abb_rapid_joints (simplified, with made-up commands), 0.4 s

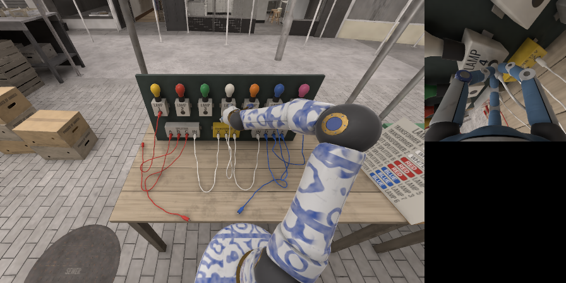R joints 36 36 55 110 54 -28 109, 700 66 272, 85 6 -52, -52 -2 -85, 11, tips 0 -9 145, 15 6 147, -15 6 147. Torso joints 568. Base. Head 0 46. Camera 20 151 774, 70 0 -72, 0 -100 0
MoveAbsJ [35.9,35.9,55.5,109.6,54.4,-27.7,109.1], v10, fine, tool0;
g_MoveTo 11.2;
Set_thumb [0.0,-8.8,144.8];
Set_index [15.0,5.5,147.2];
Set_middle [-14.7,6.3,147.5];
Set_torso [567.9];
Set_base [0.0,0.0,0.0];
Set_head [0.0,45.9];

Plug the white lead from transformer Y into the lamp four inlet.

MoveAbsJ [37.2,39.5,58.3,112.3,44.2,-35.4,116.8], v40, fine, tool0;
g_MoveTo 30.1;
Set_thumb [0.0,-21.8,145.8];
Set_index [22.6,11.6,146.7];
Set_middle [-22.2,11.9,147.0];
Set_base [-0.1,-0.1,0.0];
Set_head [-0.2,45.9];
